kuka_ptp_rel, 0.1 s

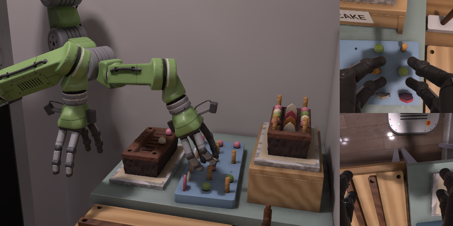R joints -10 -60 87 84 123 144 43, 338 -154 116, 0 0 -100, 0 100 0, 126, tips 18 -74 147, 18 74 147, -18 74 147, -18 -74 147. L joints -28 9 55 38 11 -94 154, 638 -20 104, 46 7 -88, 14 -99 -1, 31, tips 18 24 147, 18 -24 147, -18 -23 146, -18 23 146. Torso joints 766. Base. Camera 920 -1035 587, -34 89 -32, 93 36 0

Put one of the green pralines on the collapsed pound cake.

R: PTP_REL {A1 -0.04, A2 -0.05, A3 0.00, A4 0.06, A5 -0.01, A6 0.01, A7 0.03}
L: PTP_REL {A1 -0.15, A2 -0.08, A3 -0.14, A4 0.19, A5 -0.61, A6 0.67, A7 -0.19}
L: GRIP(31.5)
